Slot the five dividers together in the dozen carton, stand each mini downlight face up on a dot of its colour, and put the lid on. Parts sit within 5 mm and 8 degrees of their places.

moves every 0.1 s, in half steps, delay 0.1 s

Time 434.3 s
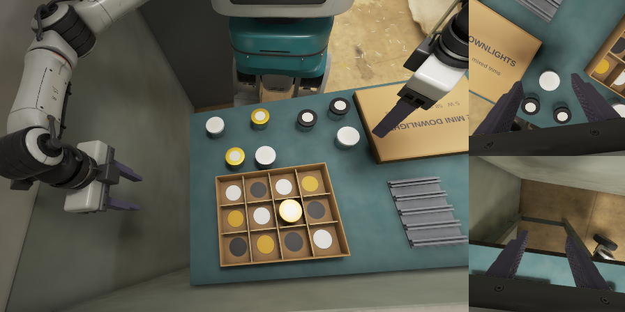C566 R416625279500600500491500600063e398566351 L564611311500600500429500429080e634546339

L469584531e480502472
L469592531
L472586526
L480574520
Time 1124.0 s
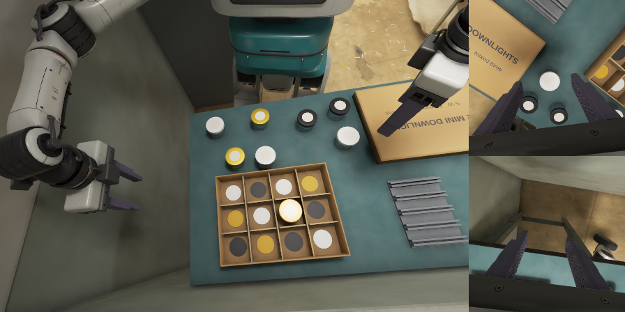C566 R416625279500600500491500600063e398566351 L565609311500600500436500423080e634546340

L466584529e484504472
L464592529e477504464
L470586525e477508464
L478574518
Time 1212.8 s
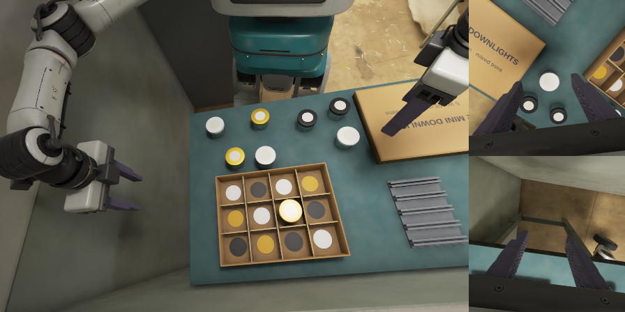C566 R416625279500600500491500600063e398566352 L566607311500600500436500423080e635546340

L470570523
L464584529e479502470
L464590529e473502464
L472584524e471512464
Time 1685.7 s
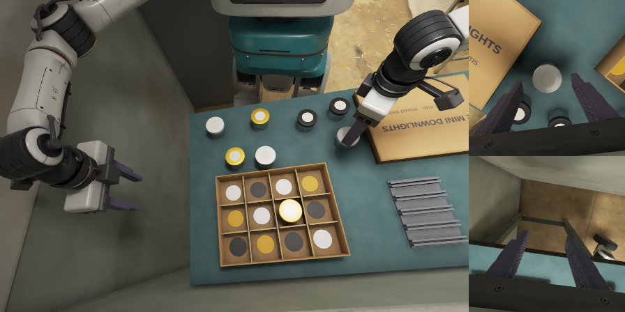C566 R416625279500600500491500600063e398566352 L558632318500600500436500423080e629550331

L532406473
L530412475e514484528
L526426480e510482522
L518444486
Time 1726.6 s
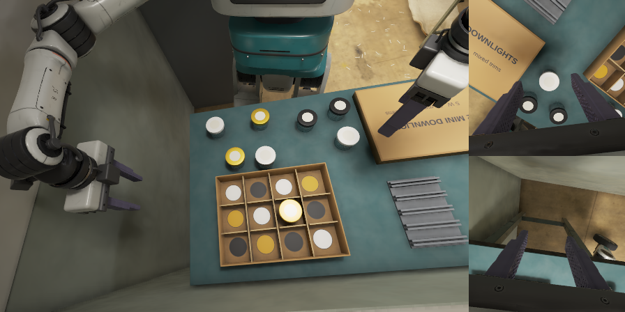C566 R416625279500600500491500600063e398566352 L566607311499600500436500423080e635547340

hold
hold
hold
L494516506
L486534512
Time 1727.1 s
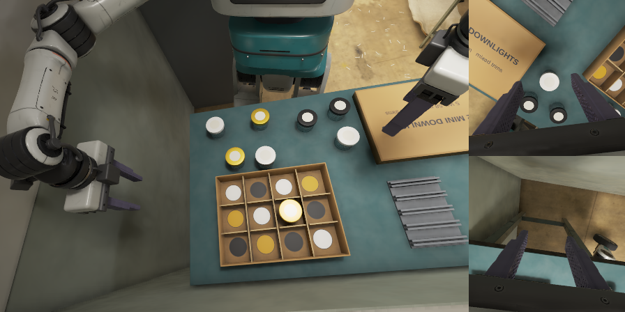C566 R416625279500600500491500600063e398566352 L566606310500600500436500423080e635547340

L476554518e492498488
L470570525
L466584529
L466592529
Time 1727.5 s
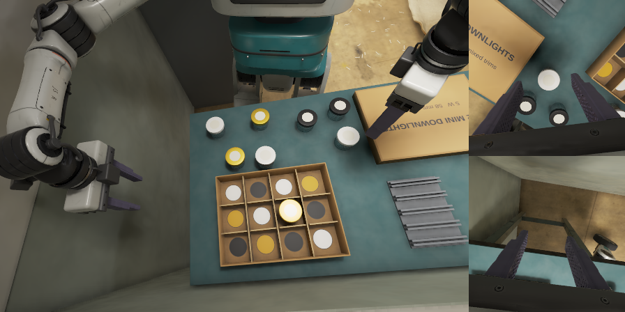C566 R416625279500600500491500600063e398566351 L562617314500600500436500423080e633547337

L470586525
L478574518e475512468
L488556510e482510478
L494538504e492508488
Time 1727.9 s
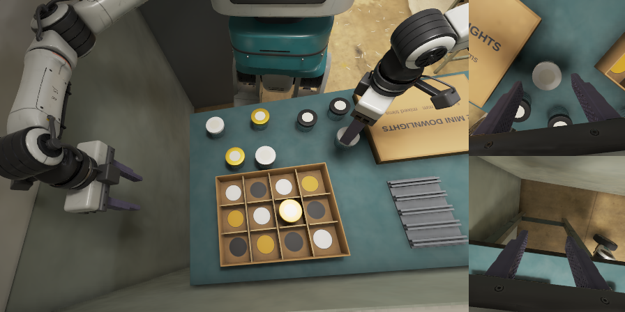C566 R416625279500600500491500600063e398566351 L556636319500600500436500423080e628550329

L498518500
L500506500
hold
hold
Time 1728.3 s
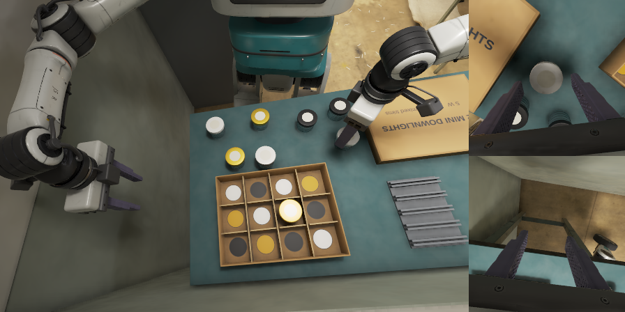C566 R416625279500600500491500600063e398566351 L555641320500600500436500423080e626551327

L506484496
L512466490
L518446486
L522430482
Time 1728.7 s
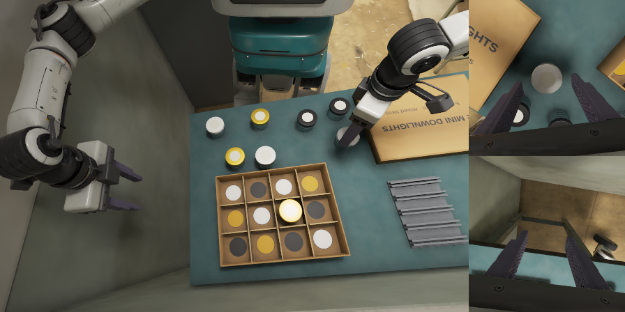C566 R416625279500600500491500600063e398566351 L557636318500600500436500423080e628551329

L528414476
L532406473
L530412475e514482528
L526426480
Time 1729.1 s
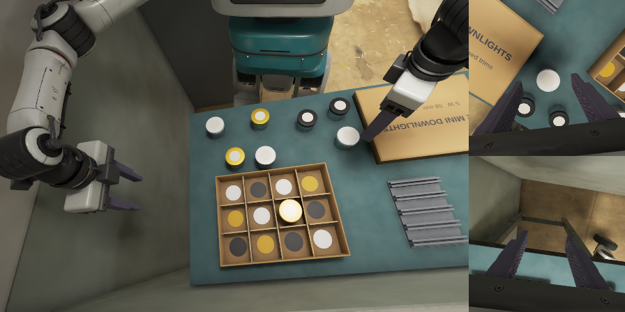C566 R416625279500600500491500600063e398566352 L563617313499600500436499423080e634549337

L520444484
L512464490
L506482494
hold
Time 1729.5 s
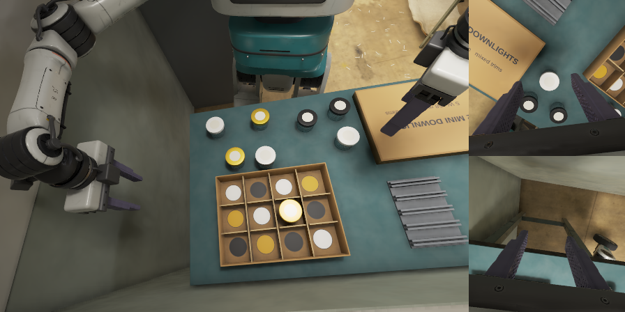C566 R416625279500600500491500600063e398566352 L566606310499600500436500423080e635547340

hold
hold
L494516506
L486534512
L478554518
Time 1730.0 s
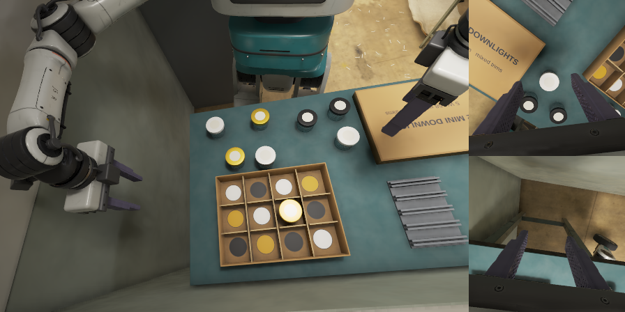C566 R416625279500600500491500600063e398566352 L566607311500600500436500423080e635546340

L470570525
L464584529e482502472
L464592529e473502464
L472586524e473510464
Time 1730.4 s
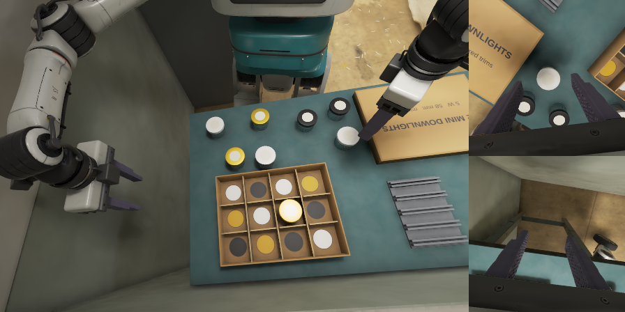C566 R416625279500600500491500600063e398566352 L560622316500600500436500423080e632547335

L480574518
L488556510
L494538506
L498520502
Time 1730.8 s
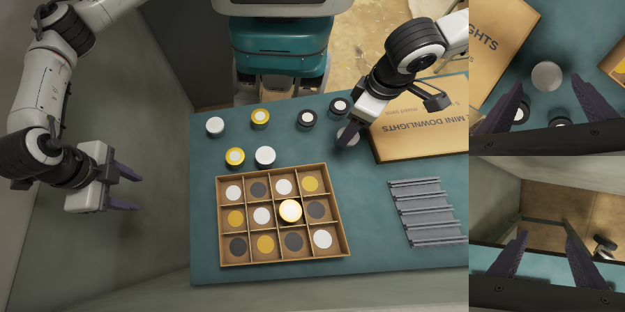C566 R416625279500600500491500600063e398566352 L555638320500600500436500423080e627550328

hold
hold
hold
hold
L504484494
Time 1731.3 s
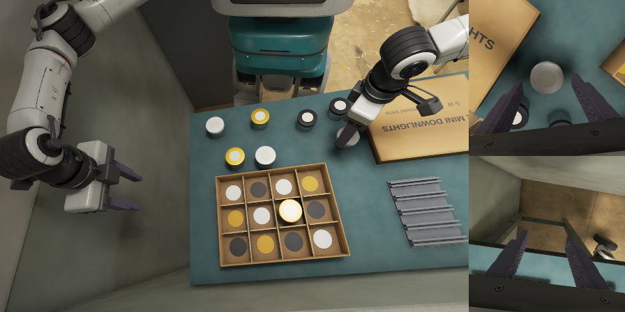C566 R416625279500600500491500600063e398566352 L555641320500600500436500423080e627551327

L510466490
L518446486
L524430482
L530416475e523482538
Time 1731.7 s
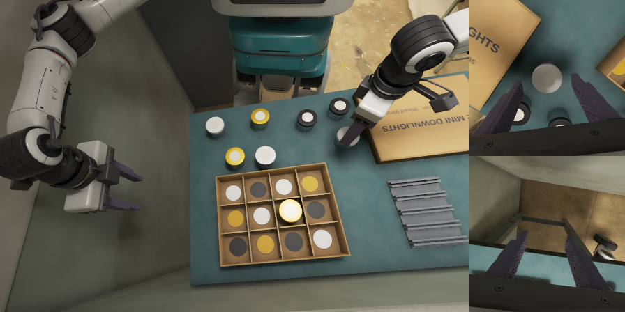C566 R416625279500600500491500600063e398566352 L557634318500600500436500423080e630550331

L532406473
L528412476
L526426480
L520446484
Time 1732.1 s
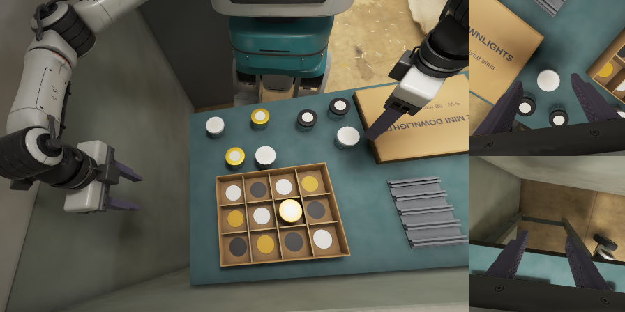C566 R416625279500600500491500600063e398566352 L563615313499600500436499423080e634547339

L512464490
L506482496
L502494498
hold
